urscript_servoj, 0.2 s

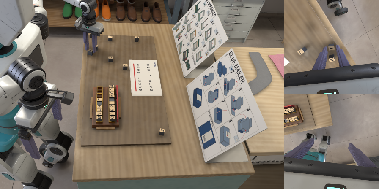R joints 143 49 -102 110 -48 105 -117, 328 -212 1177, 0 0 -100, 0 -100 0, 128. L joints 84 124 -83 138 94 -89 -81, 190 453 930, 0 -1 -100, -99 10 0, 32. Torso joints 351. Base. Camera 639 -565 1893, -9 64 -76, 96 25 10
servoj([2.4919, 0.8533, -1.7797, 1.9229, -0.8339, 1.8239, -2.0382]) # right
rq_move(0) # right
servoj([1.4624, 2.1608, -1.4516, 2.4101, 1.6390, -1.5464, -1.4196]) # left
rq_move(191) # left
set_torso([0.351])
set_base([0.000, 0.000, 0.0000])

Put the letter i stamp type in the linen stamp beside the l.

servoj([2.4922, 0.8541, -1.7797, 1.9235, -0.8339, 1.8241, -2.0383]) # right
servoj([1.4500, 2.1622, -1.4872, 2.4140, 1.6080, -1.5092, -1.4326]) # left
rq_move(219) # left
set_base([0.000, 0.000, 0.0001])
